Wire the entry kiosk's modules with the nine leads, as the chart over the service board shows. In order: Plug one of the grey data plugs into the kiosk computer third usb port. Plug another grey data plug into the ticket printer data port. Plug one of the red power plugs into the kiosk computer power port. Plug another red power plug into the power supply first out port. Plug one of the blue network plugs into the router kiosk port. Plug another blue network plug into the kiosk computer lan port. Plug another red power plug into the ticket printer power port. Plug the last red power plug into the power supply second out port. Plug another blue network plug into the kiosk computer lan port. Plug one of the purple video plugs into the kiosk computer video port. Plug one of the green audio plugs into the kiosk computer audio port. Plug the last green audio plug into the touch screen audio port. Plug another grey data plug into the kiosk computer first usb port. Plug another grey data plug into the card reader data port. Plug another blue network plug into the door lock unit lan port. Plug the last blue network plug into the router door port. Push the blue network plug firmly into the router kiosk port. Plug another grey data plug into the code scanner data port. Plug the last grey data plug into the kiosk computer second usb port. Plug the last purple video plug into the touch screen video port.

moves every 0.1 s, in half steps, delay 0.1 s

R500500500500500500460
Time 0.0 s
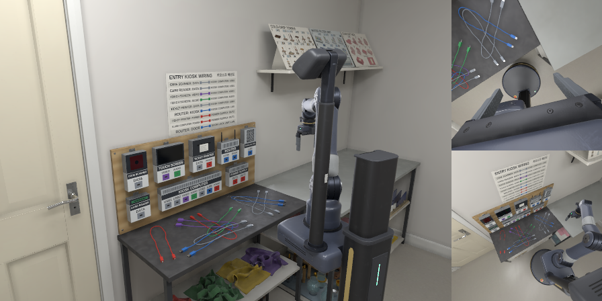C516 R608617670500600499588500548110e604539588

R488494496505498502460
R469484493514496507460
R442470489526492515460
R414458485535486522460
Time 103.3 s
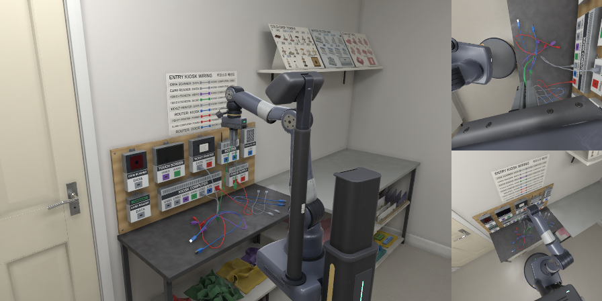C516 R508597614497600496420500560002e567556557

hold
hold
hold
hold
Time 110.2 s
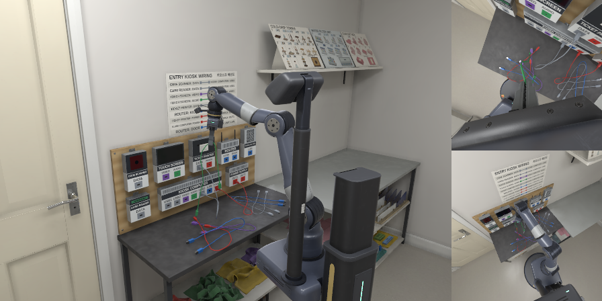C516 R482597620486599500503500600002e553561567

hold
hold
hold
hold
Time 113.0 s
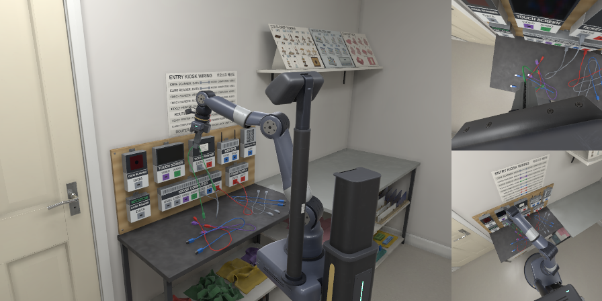C516 R460599611476596511541499591002e546563564

R430510472506544515500
R443514476507544512500
R455518479506546510500
R465524484506546509500
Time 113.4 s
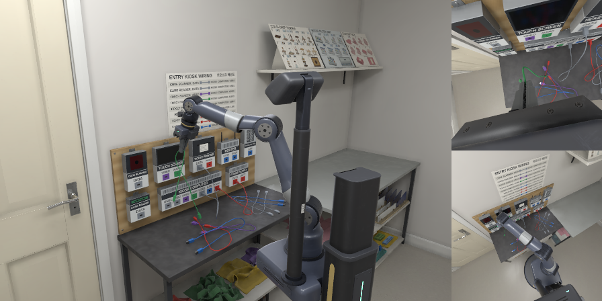C516 R447603606474593525569500572002e540565561

R471526486507546506500
R475526486506548504500
R475526486506546504500
R475528486506546504500
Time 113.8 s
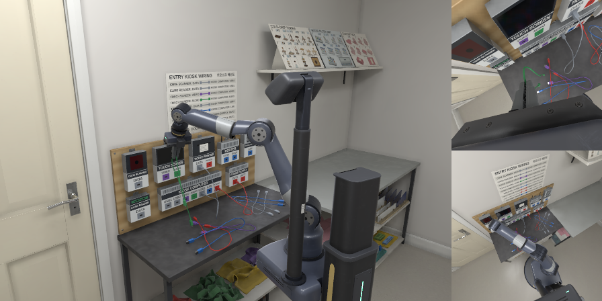C516 R440609603482591538590500544002e532569558

R476532484508546503500
R479548474505544502500
R485564463503540501500
R493578457500534500500
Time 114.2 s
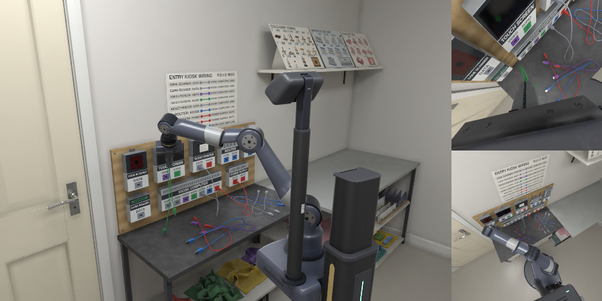C516 R435620597494589546599500513002e522576555

R498584453497526499500
R500586452496522500500
R499586451494522502500
R501586450496520502500
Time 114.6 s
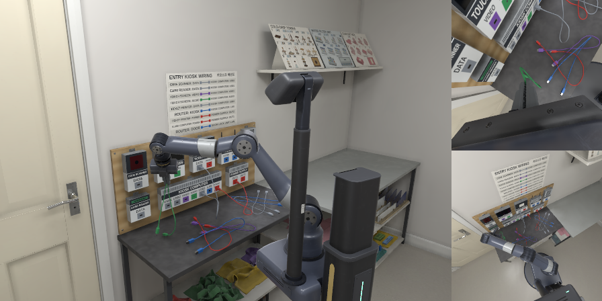C516 R434638587502590544600500494002e517579552

R503586449496518500500
R507584448496514502500
R510584444498512501500
R512580445500510500500
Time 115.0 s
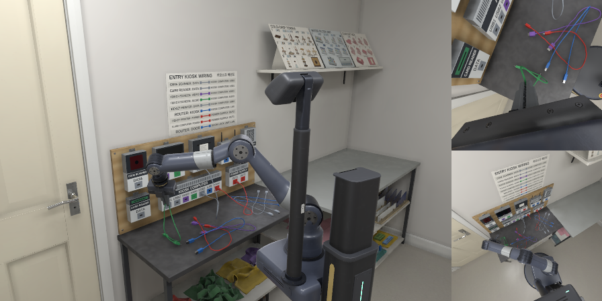C516 R435657576507590542598500483002e513583548

R512580443500508500500
R514580445500508500500
R516580444498508501500
R517582446498506501500
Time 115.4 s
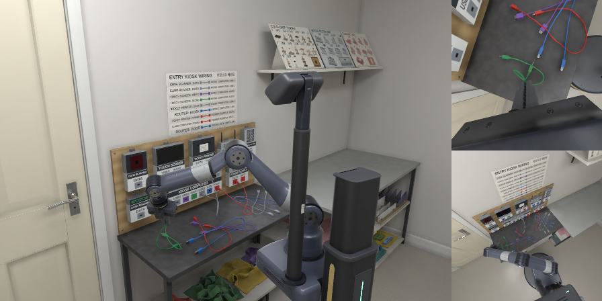C516 R438675563510590541597500476002e509587542

R518580449500506500500
R520582449
R521582450500504500500
R517576463
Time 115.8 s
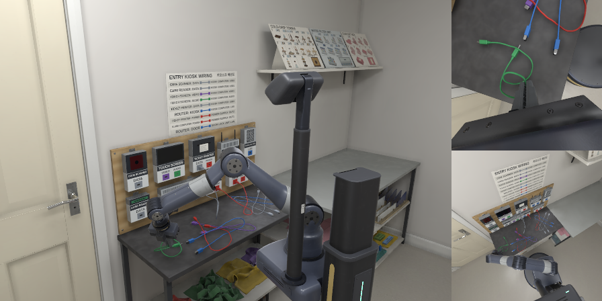C516 R442693552512590541596500473002e505593536

R512566476498502501500
R506546489
R503526497
R502512499
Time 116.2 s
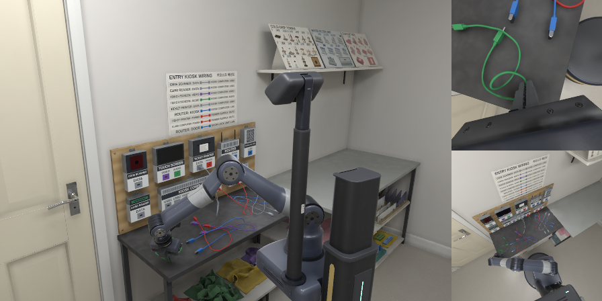C516 R443704549512591541596500472002e502598534

hold
hold
hold
R503498501
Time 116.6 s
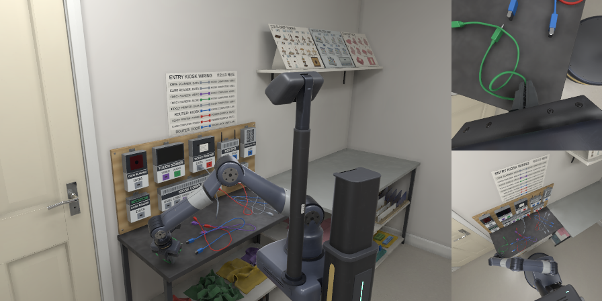C516 R443705549512591541596500472002e502598534

hold
R503498501500500500531
hold
hold
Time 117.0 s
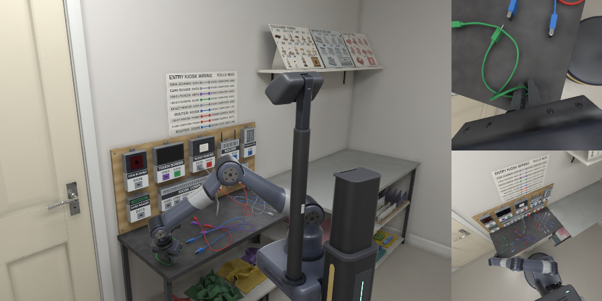C516 R443705549512591541596500472018e502598534

hold
hold
hold
hold
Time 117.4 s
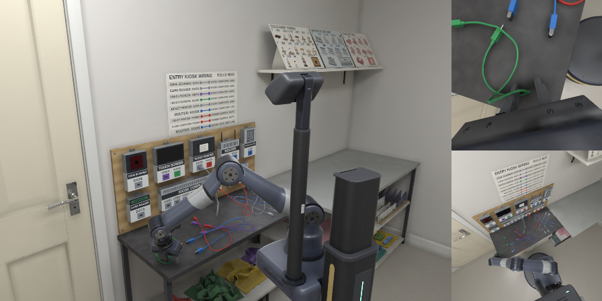C516 R443705549512591541596500472033e502598534

hold
hold
R498478490
R495452483
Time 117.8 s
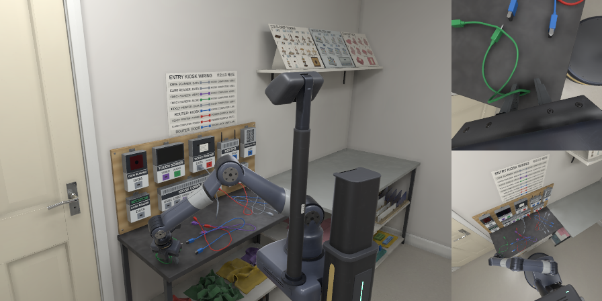C516 R443703548512591541596500472033e502598534

R496420480
R498402484
R500410489
R501434497
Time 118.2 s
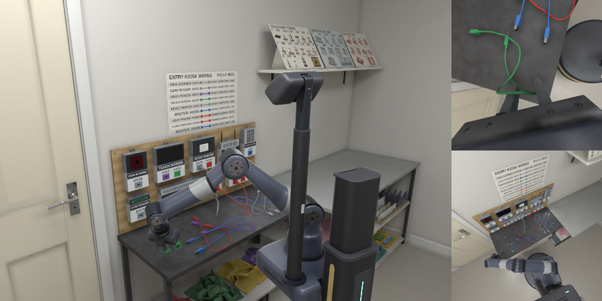C516 R442685544512591541596500472033e508590533

R501466502
hold
hold
hold
hold
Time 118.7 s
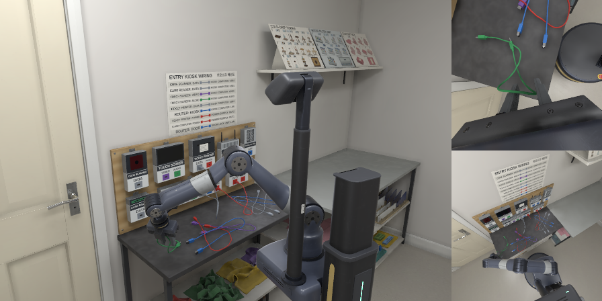C516 R442681545512591541596500472033e509588533

R502476499500500500522
R504452500
R506422504498492501500
R510404509494482502500
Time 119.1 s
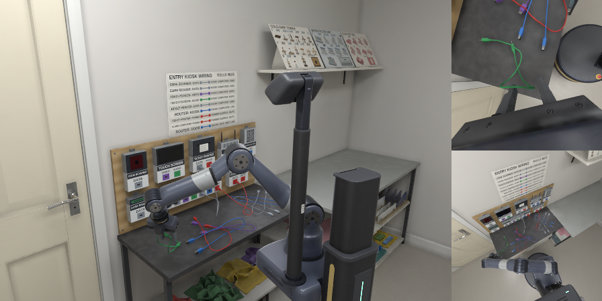C516 R442671545511591540597500474052e513584534

R518408517491468504500
R522428521490458502500
R518450518491462499500
R513468512493474499500
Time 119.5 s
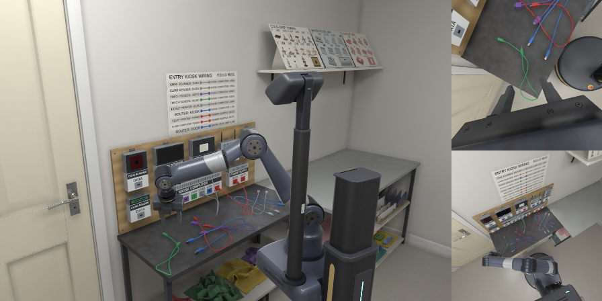C516 R446655548500594535600500500055e525573538

R507484506496486500500
hold
hold
hold
hold
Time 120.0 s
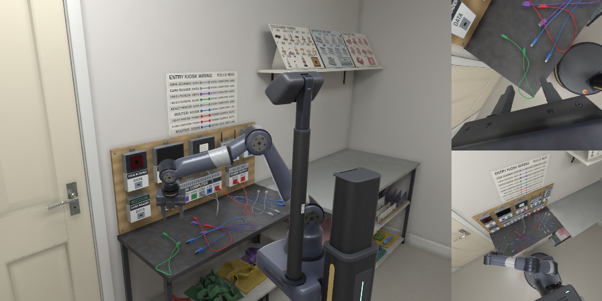C516 R446653549498594533600500506055e527571539

R504504509500492500475
R506510519503480501500
R508516531504466500500
R511520539505454502500
R512522545506448504500
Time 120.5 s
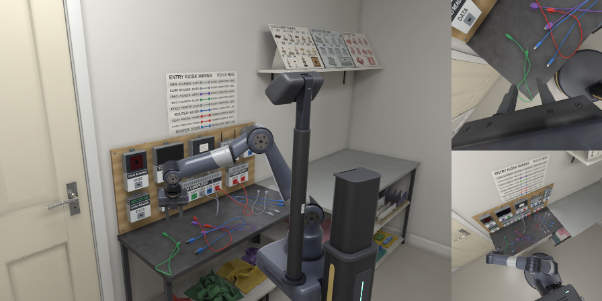C516 R447657554491594534597500525032e532568541

R514526544508446503500
R512526545508446503500
R511524543506444504500
R514526544504444505500
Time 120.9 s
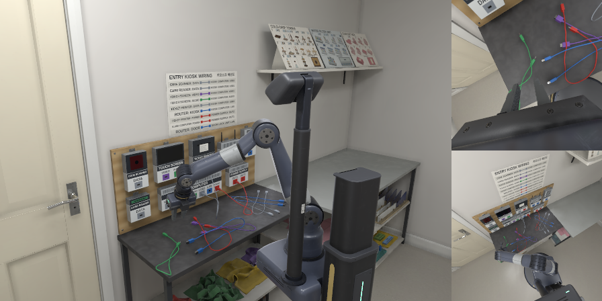C516 R450662563475592532579500562030e538565546

R513526542505446507500
R513524542505446507500
R512524540504446505500
R513524538504448505500
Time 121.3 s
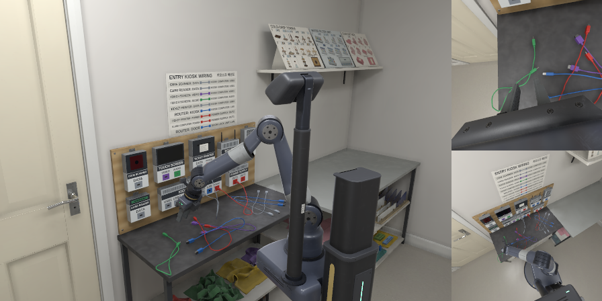C516 R452668572461590521547500588030e541563551

R512522536503452507500
R514522533502454506500
R513520531502456506500
R513520531502456506500
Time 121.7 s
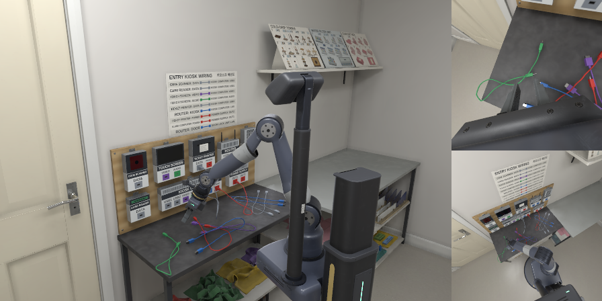C516 R455673580452588506513500599030e541564558

R514520533500452506500
R514524533500448506500
R515532533499444507500
R517540530499444507500
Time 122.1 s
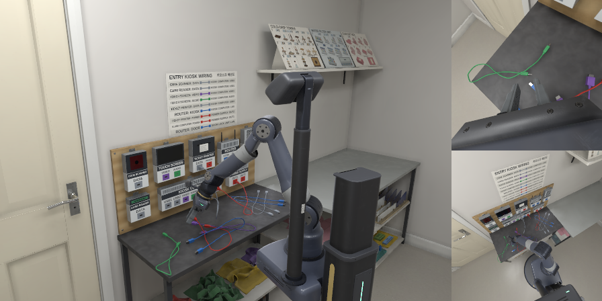C516 R458679587449585488477500597030e538568568

R514552523499446507500
R511562511499448507500
R508558503498458505500
R506546500499470503500
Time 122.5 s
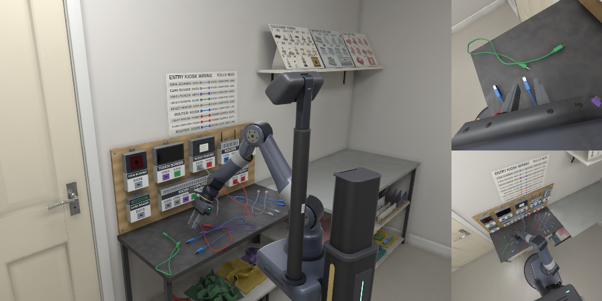C516 R460691591454583467442500581030e530578580

R504526498501484502500
hold
R502498499500500500500
hold
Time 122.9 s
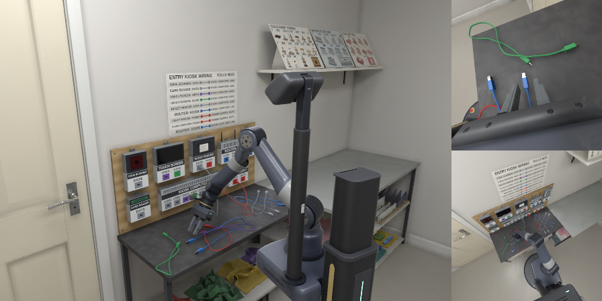C516 R460696591457582462434500575030e527580582

hold
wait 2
R500502496494502507497
R498508490488502513500
R496524484485502517500
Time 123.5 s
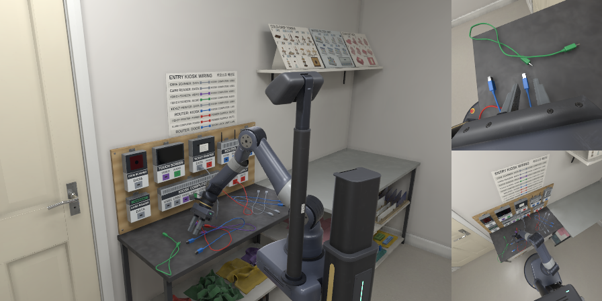C516 R460696590454579460434500575027e527582584

R495538483487504516500
R495536489493504509500
R498524496
R502512499
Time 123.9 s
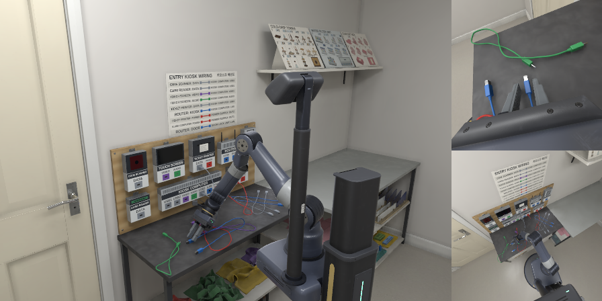C516 R459703587447572456436500577027e523588588

hold
hold
R502498499500500500472
hold
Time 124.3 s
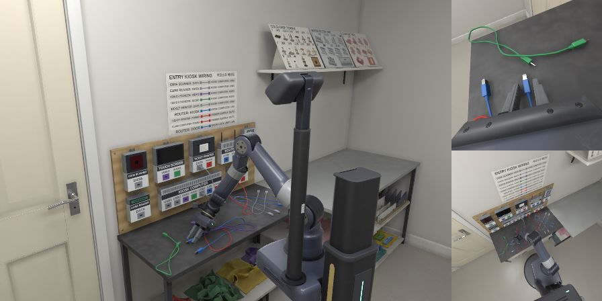C516 R459704587447572456436500577026e523588588

hold
hold
hold
hold
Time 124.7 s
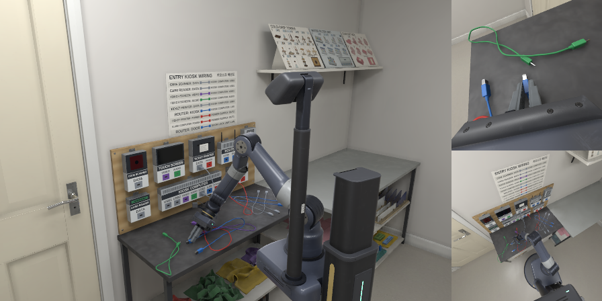C516 R459704587447572456436500577010e523588588

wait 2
R505476502
R508450503
R517420510500508500500
R526398515501516497500
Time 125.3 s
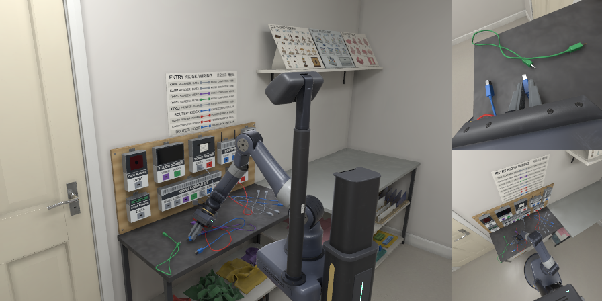C516 R460698588447572456437500577010e528581585

R537380522504524494500
R542378524504530494500
R545376525503532492500
R545378525503532492500
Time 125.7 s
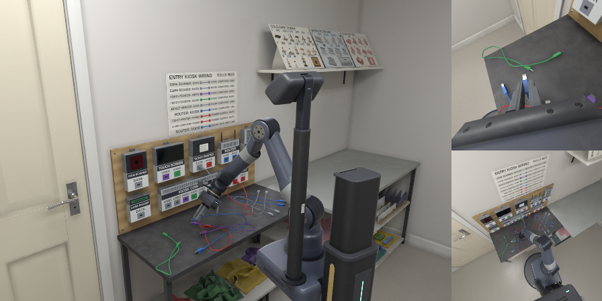C516 R467672593442575469453500588010e548564571

R542376524503532492500
R542378524501530493500
R541374527500530496500
R538374525500532500500
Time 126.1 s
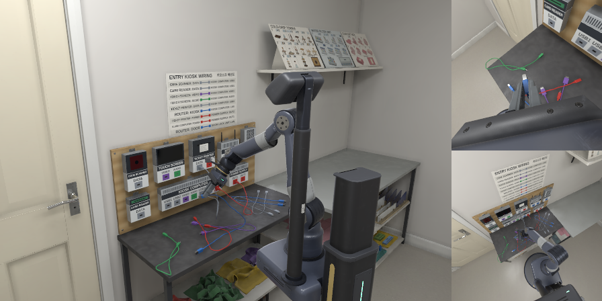C516 R476646598441579485475500597010e567556556

R535372522500532504500
R533370523499530509500
R529370523499528513500
R527370524498528516500
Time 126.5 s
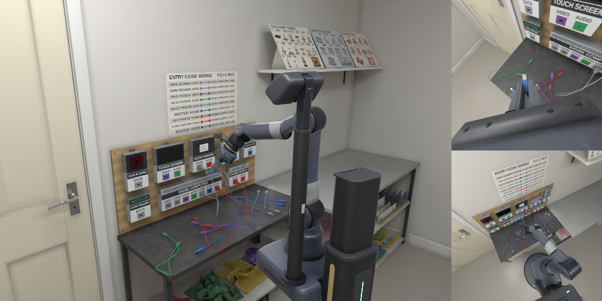C516 R484618603435576499499500600010e581555543

R522370521499528520500
R522368521503528523500
R519376520505526522500
R519388520504524520500
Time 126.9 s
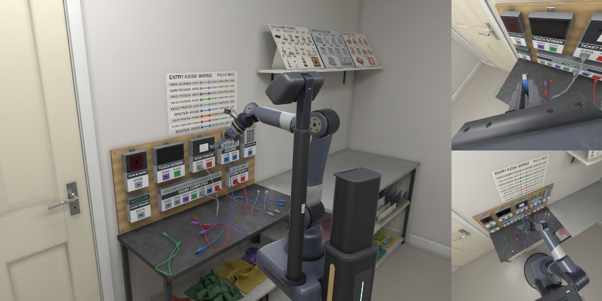C516 R488590608426566515520500598010e588556535

R516404517505520517500
R514420514504516516500
R512432513505514513500
R512440513505512511500
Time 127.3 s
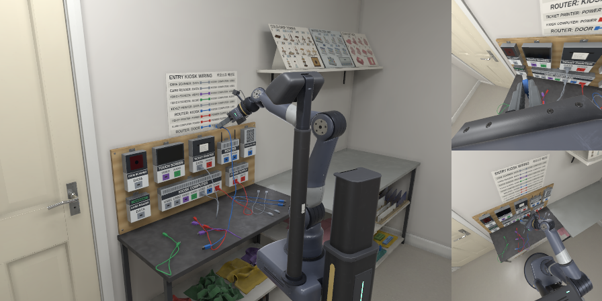C516 R492570611421556527533501594010e590557532

R511444511504512509500
R510446509504512509500
R508446510504512509500
R511446511504512509500
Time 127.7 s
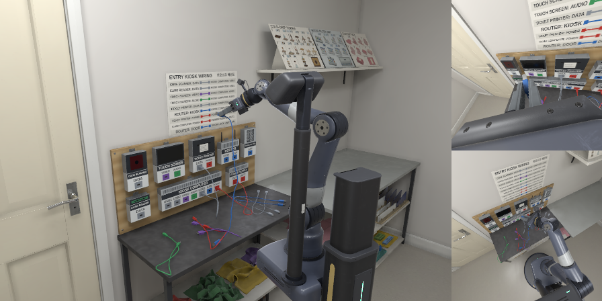C516 R494558613421549536542500591010e591557531

R511444511505512511500
R513436512506512510500
R517420515507516512500
R518404518509520516500
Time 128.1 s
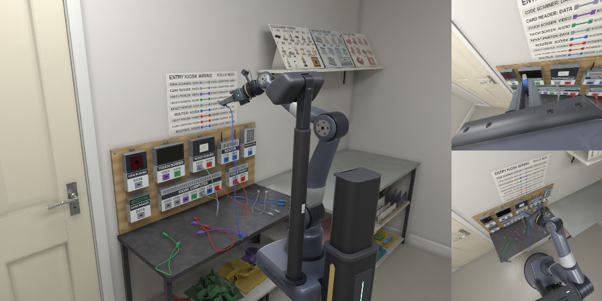C516 R496544616421541545550500587010e591557531

R521390520511524517500
R524388521513524516500
R519408516512520514500
R513436512509514511500
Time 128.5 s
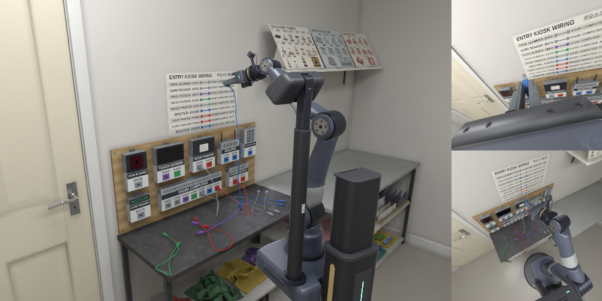C516 R500521620426528561564500577010e589556535

R507468506
hold
hold
hold
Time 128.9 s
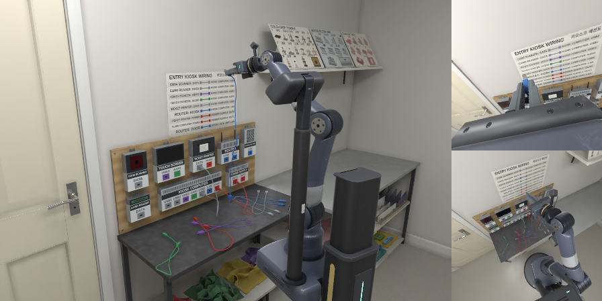C516 R501515621428524565567500574010e588556535

hold
hold
hold
hold
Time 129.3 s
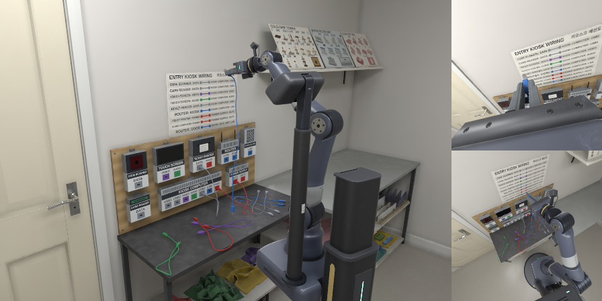C516 R501516621428524565567500574010e588556535

hold
hold
hold
hold
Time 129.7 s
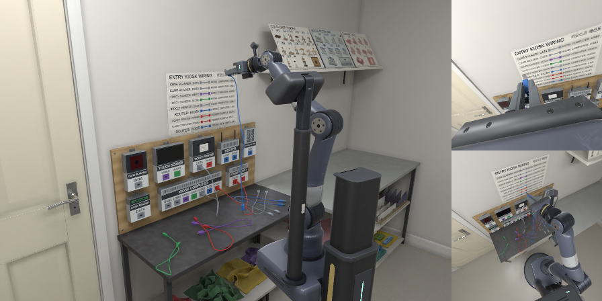C516 R501516621428524565567500574010e588556535

hold
hold
hold
hold
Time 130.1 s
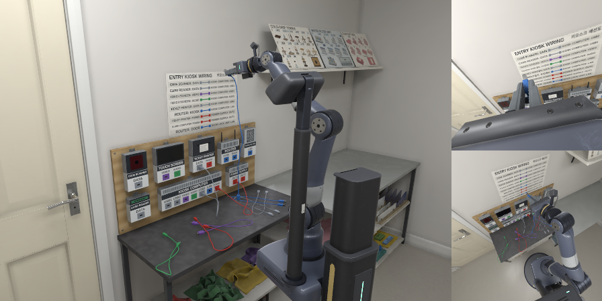C516 R501516621428524565567500574010e588556535

hold
hold
hold
hold
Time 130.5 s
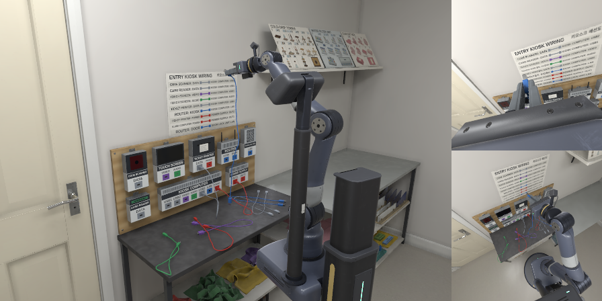C516 R501516621428524565567500574010e588556535

hold
hold
hold
hold
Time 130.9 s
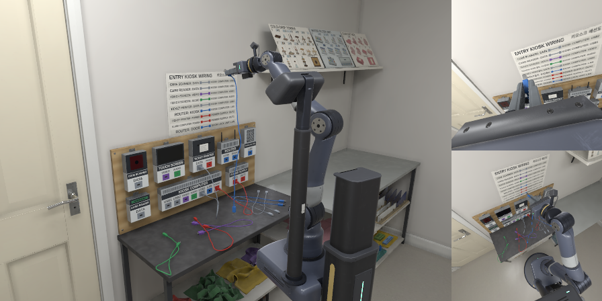C516 R501516621428524565567500574010e588556535

hold
hold
hold
hold
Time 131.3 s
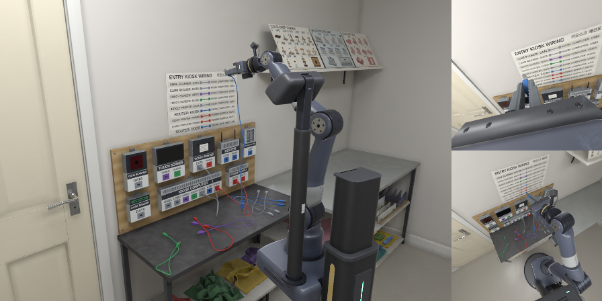C516 R501516621428524565567500574010e588556535

hold
hold
hold
hold
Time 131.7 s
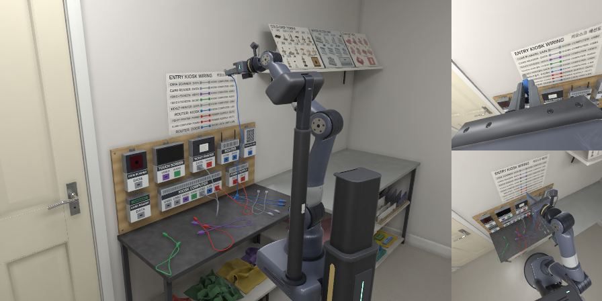C516 R501516621428524565567500574010e588556535

hold
hold
hold
hold
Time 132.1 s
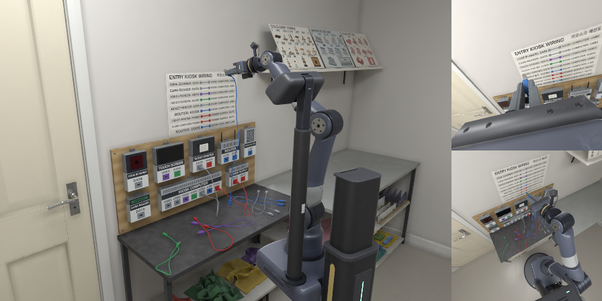C516 R501516621428524565567500574010e588556535

hold
hold
hold
hold
